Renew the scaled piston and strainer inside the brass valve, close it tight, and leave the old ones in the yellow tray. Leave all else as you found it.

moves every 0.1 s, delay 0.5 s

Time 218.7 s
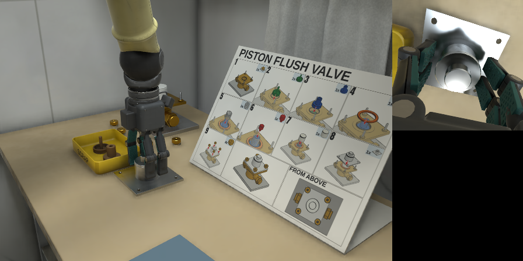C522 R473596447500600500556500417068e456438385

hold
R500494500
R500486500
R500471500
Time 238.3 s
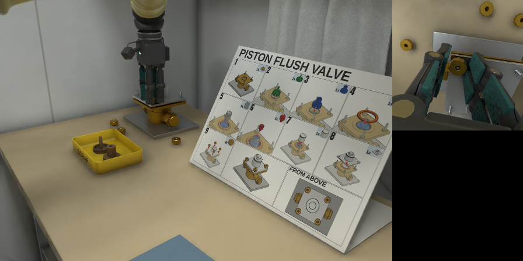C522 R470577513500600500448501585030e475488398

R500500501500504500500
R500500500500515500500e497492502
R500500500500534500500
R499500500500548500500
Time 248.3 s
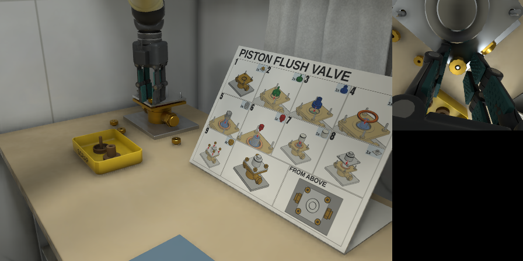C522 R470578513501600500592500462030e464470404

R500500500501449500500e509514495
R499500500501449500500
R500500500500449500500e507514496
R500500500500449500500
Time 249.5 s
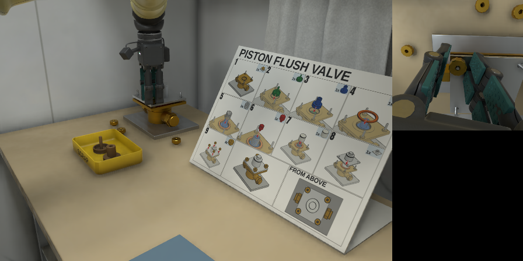C522 R470578513501600500458501591030e475488398

R501501499500469500500e507528495
R500501500500489500482
R499500501500501500500
R499500501500508500500
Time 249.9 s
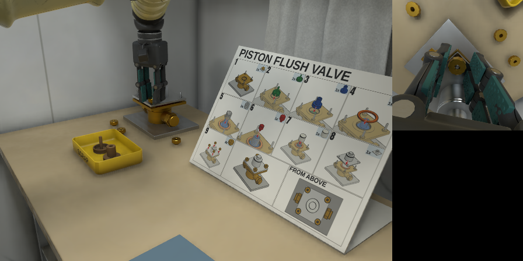C522 R470578513501600500406501535030e477494396

R499500500500523500500e497485501
R499500500500540500500e493472505
R500500500500549500500
R500500500500551500500
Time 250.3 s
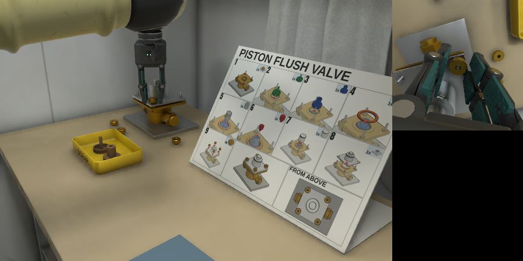C522 R470578513500600500400500498026e480504395

R500500500499552500500e496490503
R500500500499552500500
R499500500500552500500e497492503
R499500501500551500500
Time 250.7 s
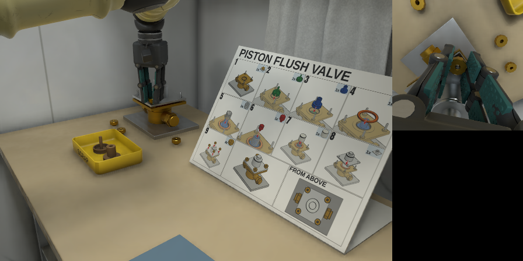C522 R470578513500600500409500541021e479498396

R499500501499551500500e494489504
R499500501499551500500
R499500501499551500500e494489504
R499500501499552500500
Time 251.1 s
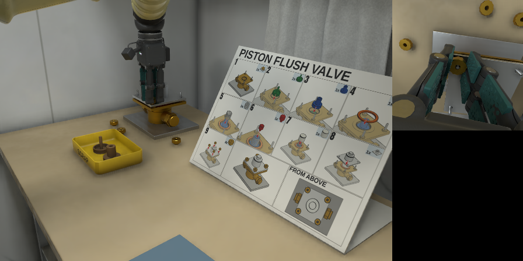C522 R470578513500600500466500594021e477492397

R500500501499552500500e493489505
R499500501499551500500
R499500501500551500500e493488504
R499500501500551500500
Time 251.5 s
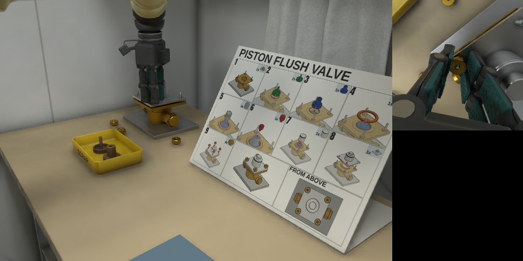C522 R470578513500600500543500590021e475487398

R500500501500552500500e492488505
R499500501499552500500
R499500501499552500500e489487507
R499501501500553500500
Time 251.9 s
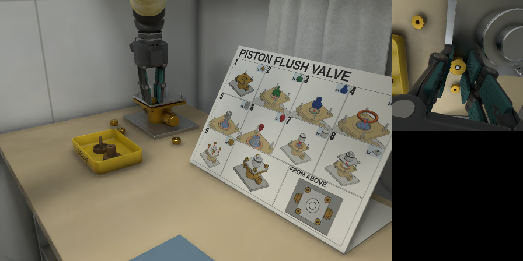C522 R470578513500600500594500533021e472482400

R499501501500553500500
R499501501500554500500e486485508
R499501501499554500500
R500501501499554500500e483486510
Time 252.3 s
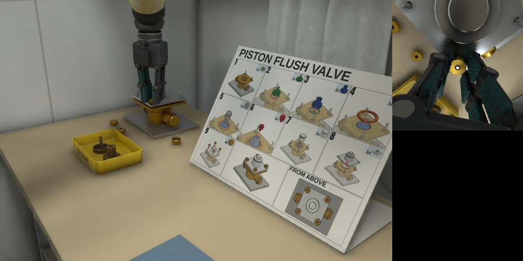C522 R470578513500600500590500456021e468476402

R499501501499552500500
R500501501500533499500
R499501501500512499500
hold
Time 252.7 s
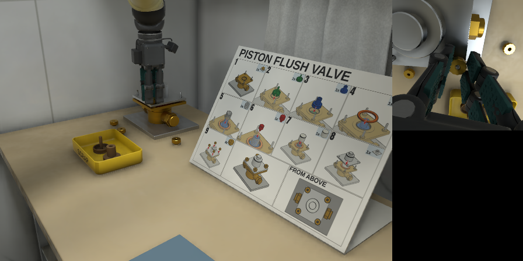C522 R470578513500600500528500404021e462469405

hold
R500501501500507500500e501501500
R500501501500513500500
R500501501500515500500
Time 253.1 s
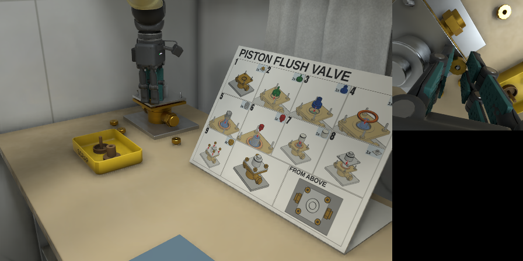C522 R470578513500600500469500405021e456463409

R500501501500515500500
R500501501500516500500
R500501501500516500500
R500501501500512500500
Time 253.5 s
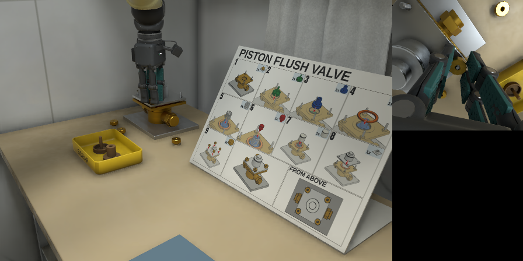C522 R470578513501600500459500409021e455462410

R500501501500508500500
R500501501500506500500
R500501500500505500500e501501499
R500500501500505500500
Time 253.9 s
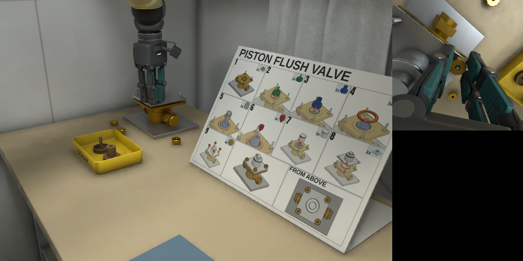C522 R470578513500600500442500418021e453461411

R500500501500506500500
R500501501501509500500
R500501501501513500500
R500501501500515500500
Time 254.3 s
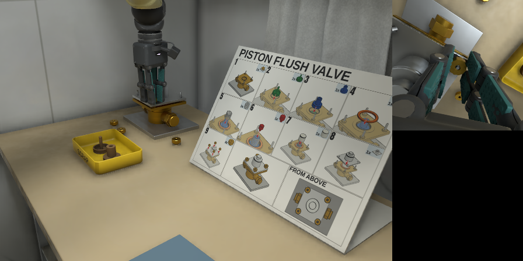C522 R470578513500600499433500426021e451460412

R500500501500515500500
R500500501500510500500
hold
hold
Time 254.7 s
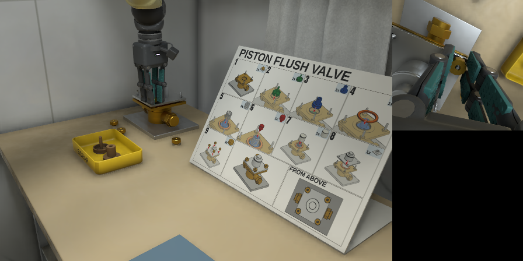C522 R470578513500600500425500434021e450460412

R500500501500501500510
R500500501500501500509
hold
hold
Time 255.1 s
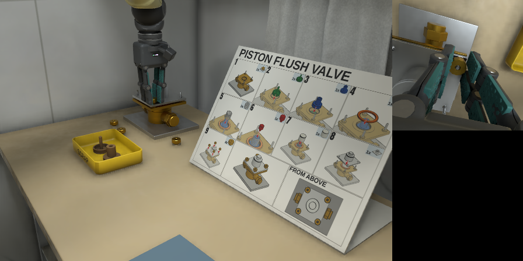C522 R470578513500600500415500447021e447458414

hold
hold
R499491500e502496496
R499482500
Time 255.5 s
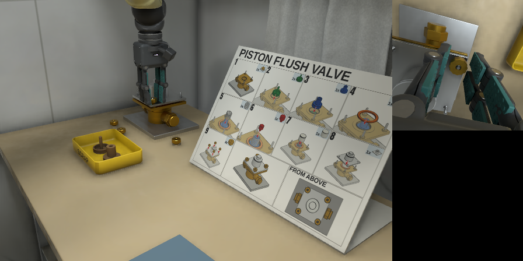C522 R470578514500600500415500448030e447458414

R500478499
R499478500500496500505
R493479503500479500500
R485482506500460500511e509501492
R478487509500452500500e511506494
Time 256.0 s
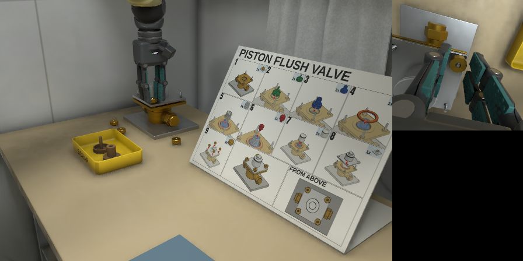C522 R470576514500600500415500448030e448458413

R472493511500450500505e508509499
R467497513500450500500e504511504
R466499513500451500504e503513506
R468502513500451501500e504516507
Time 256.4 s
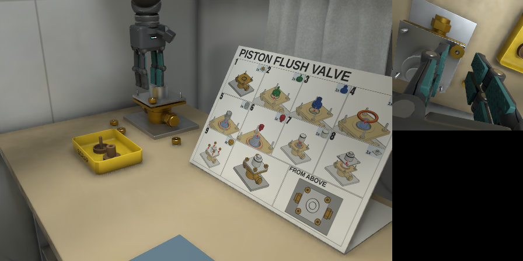C522 R467565515500600500435500424042e448453410

R471506512500450501503e504518508
R475512510500450500500e505521508
R479516508501450500500e507523507
R484521506501450501500e509526506
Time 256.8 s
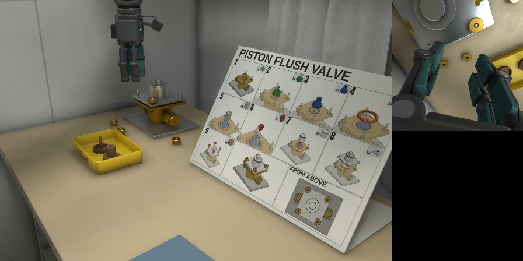C522 R455563520501600500497500400050e450456410

R489526504500450500503e510529505
R494532502500451500500e511532505
R497535501500451500500e511533503
R500532500501457500500e510530502
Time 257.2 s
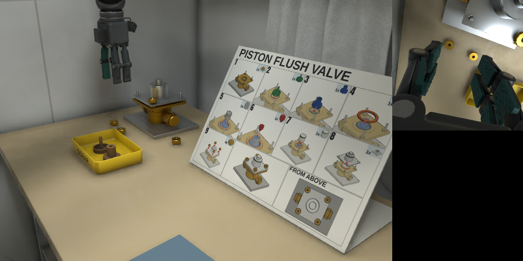C522 R443567525501600500567499426054e452464413

R500526500501465500500
R500514500501480500500
R500504500500494500500
hold
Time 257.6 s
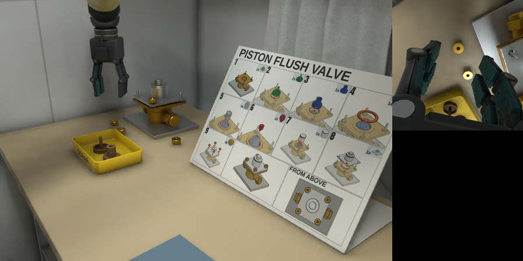C522 R439581526501600499600499503057e457481416

R500500499500500500500
hold
R500501500500500500477
R500511500
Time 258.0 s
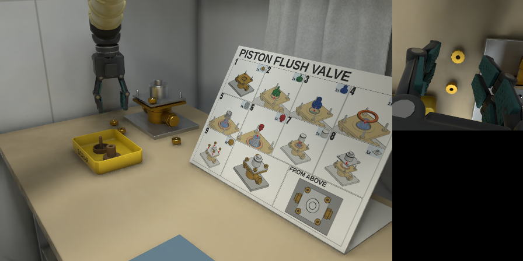C522 R439589526500600500593500536057e459487417

R501522499
R501526500e501517504
R500523500e501515503
R499514500e500509502
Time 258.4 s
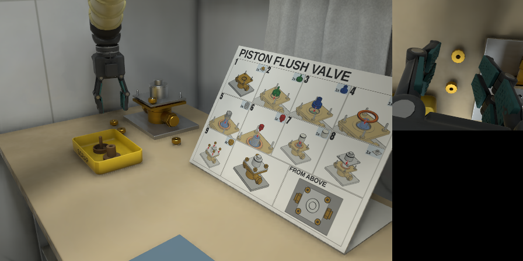C522 R439589526500600500593500536054e459487417

R499504500
hold
R500500499500500500479
hold
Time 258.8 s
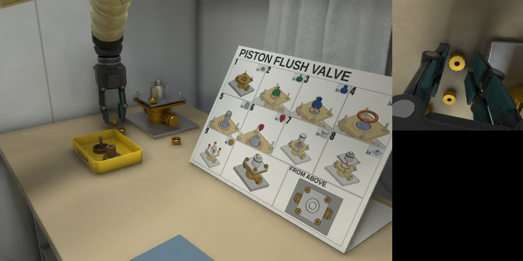C522 R440598526500600500593500536034e459492418

R500500500
hold
hold
R500499500500500500491
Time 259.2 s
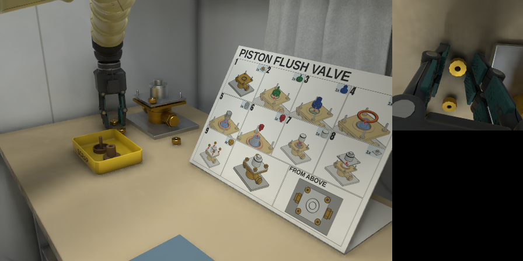C522 R440600526500600500593500536034e459494419

hold
hold
hold
R500494500
R500486500500498500500
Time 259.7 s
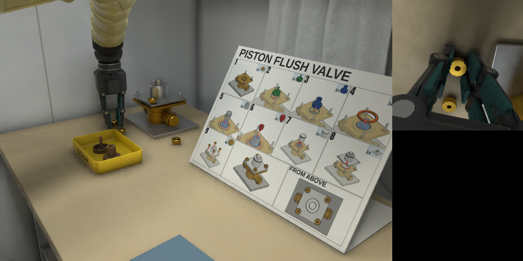C522 R440600526500600500593500536021e459494419

R500471500500484500500
R500459500500468500500e506486490
R500451500500460500500e507485488
R501449501500457500500e505484489
R505452503500455500500e504489492
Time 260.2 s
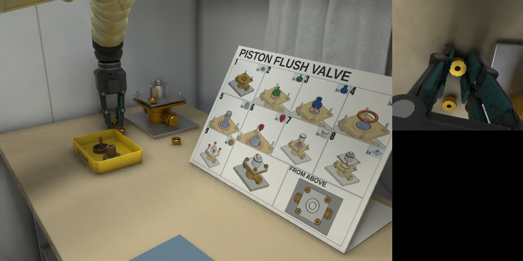C522 R440599526500600500593500536021e459494418

R511457506500454500500e505497493
R520468511500455500500e504509499
R527480515500457500500e501515504
R532490518500459500500e497516508
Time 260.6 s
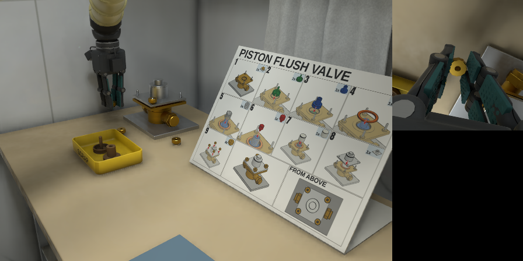C522 R440583526501600500571500571021e461487415

R536496520500461500500e493518512
R537500520501462500500e491519515
R538503520501463499500e487518518
R536504520501463499500e483519520
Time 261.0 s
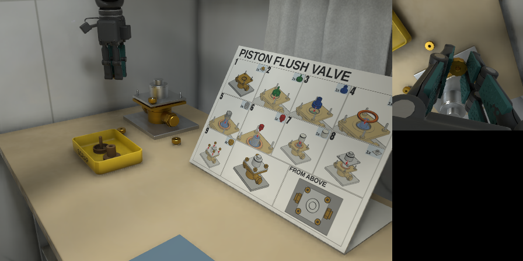C522 R445564529501600500509500600021e463486412

R532509518501463499500e483525519
R526517514501462499500e484526518
R518523510501469499500e487521512
R508523505501485498500e495516506
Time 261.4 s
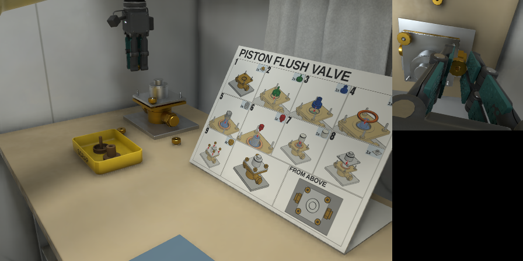C522 R460561536499600499450500586021e461494417

R501519501e501512501
R500510500500499499500e500504499
hold
hold
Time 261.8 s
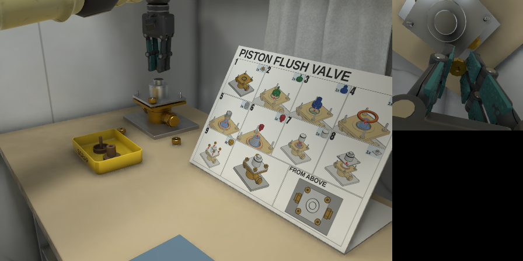C522 R474565544499600499411499545021e453504426

hold
hold
R500502501
R499504501
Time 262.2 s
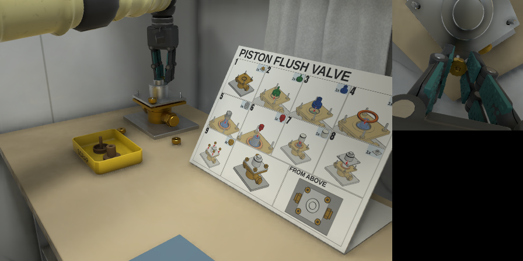C522 R477572545501600500405501532021e452509428

R499505500
R500505500
R500504500
R499504500
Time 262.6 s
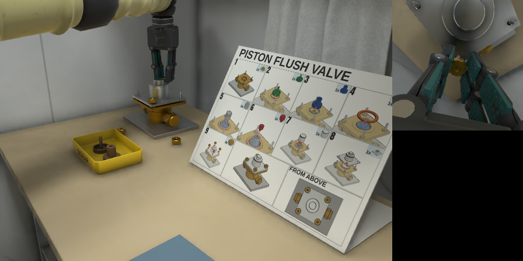C522 R477572545501600500405501532021e452509428

R499505500
R500506500
R500507501
R500503501
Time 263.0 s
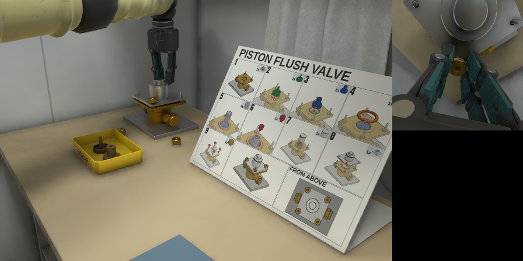C522 R477575545500600500405501532021e451510428

R500501501
hold
R500500501
hold
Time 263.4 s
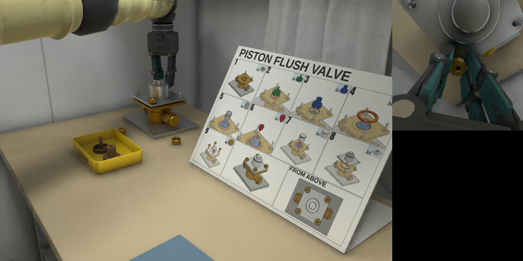C522 R477577545500600499405501532021e451511428

R500500500500500500500
hold
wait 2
R500500500
hold
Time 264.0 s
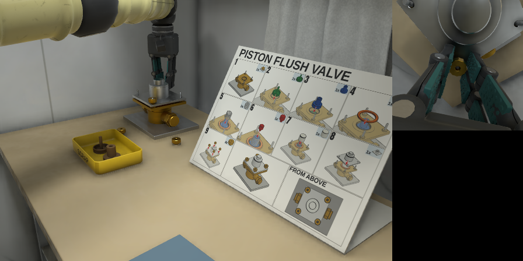C522 R477578545500600499405501532021e451511428

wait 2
R500499500501519500507
R500498501501538500500
R500498501500544500500e499498500
R500498501500547500500
R500498501500549500500
R500498501500549500500e498498503
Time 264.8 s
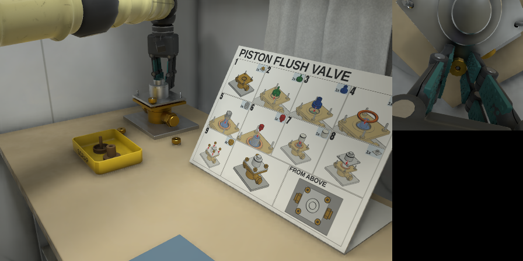C522 R477578545500600499407500536021e451511428

R500498501500549500500
R500498501500549500500e499498501
R500498501499550500500
R500498501500550500500e498498502
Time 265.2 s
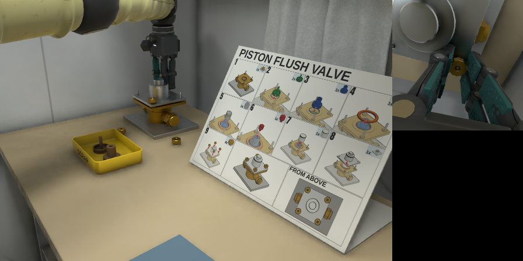C522 R477578545500600500452500588021e452510428

R500498501500549500500
R500498501500549500500e498497503
R500498501500550500500
R500498501500550500500e499499502
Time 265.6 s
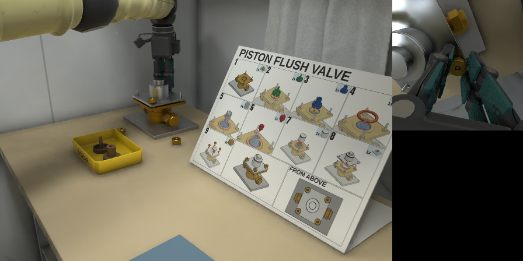C522 R477578545500600500525500597021e451509428

R500498501500549500500
R500498501500549500500
R500498501500549500500
R500498501500550500500
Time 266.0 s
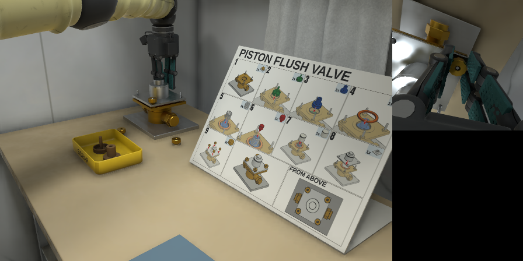C522 R477578545500600500589500545021e451507428

R500498501500550500500
R500498501500549500500e498498503
R500498501500550500500
R500498501500551500500
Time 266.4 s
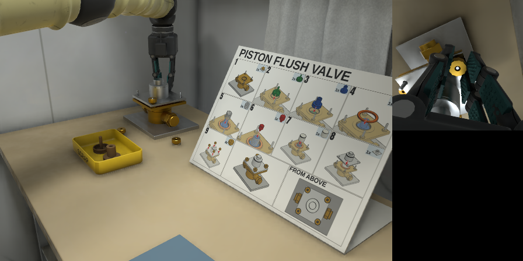C522 R477578545500600500598500481021e450507428

R500498501500552500500e497496502
R500498501500552500500
R500498501500551500500e498497501
R500498501500551500500
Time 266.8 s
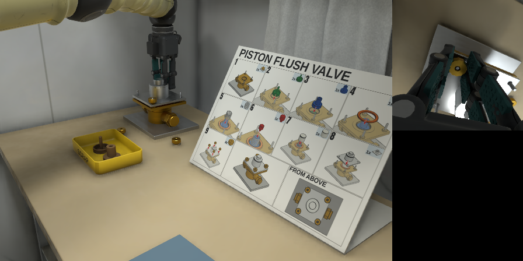C522 R476578545500600499557499418021e449505429

R500498501500538500500
R500498501500517500500
hold
hold
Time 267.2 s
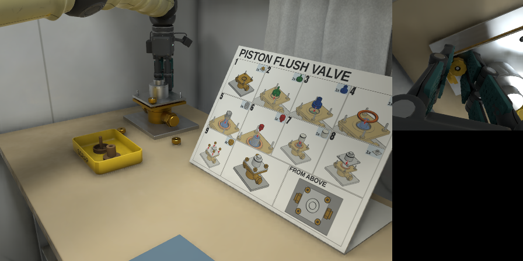C522 R476578545500600500472500404021e448503430

R500500500500500500500
hold
hold
hold
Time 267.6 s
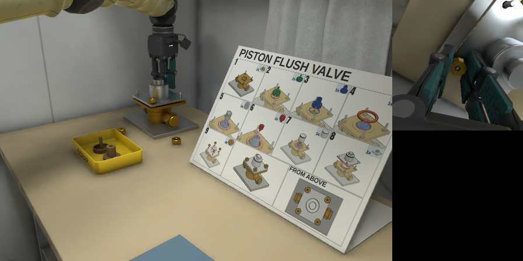C522 R476578545500600500441500419021e448502430

R500498501500497500510
R500498502500491500509
R499498501500475500500e504512499
R499499500500459500500e509521495
R501500500500452500500
R501500500500451499500e502507498
R499499500501450500500
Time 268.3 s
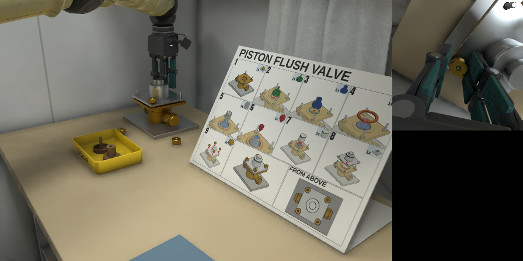C522 R477578545500600500444500417032e448501430

R500500499500451500500
R501500500500451500500
R499500500500451500500e501504499
R499500500500451500500
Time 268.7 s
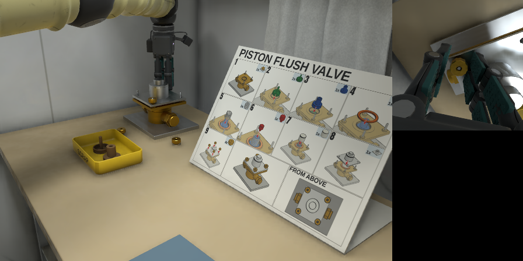C522 R477578545500600500502500400030e449507429

R501500500501451500500
R500500500501451500500e502502500
R499499500500451500500
R499500500500450500500e500505500
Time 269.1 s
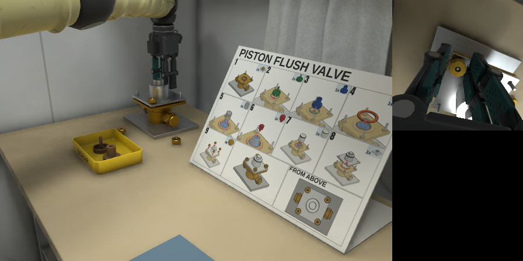C522 R477578545500600500571500429030e450508429

R500500500501450500500
R500500500501451500500
R500499500500451499500e500502499
R499500500500451499500
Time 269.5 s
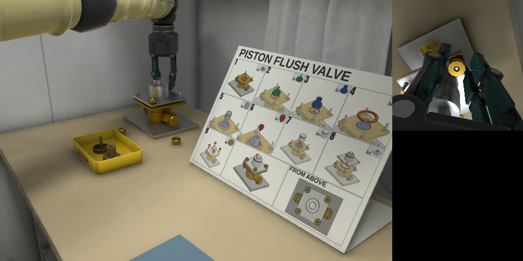C522 R477578545500600500600500497030e451509429

R500501500500451500500
R501499500500451500500e500502498
R499499500500451500500
R499500500500451500500
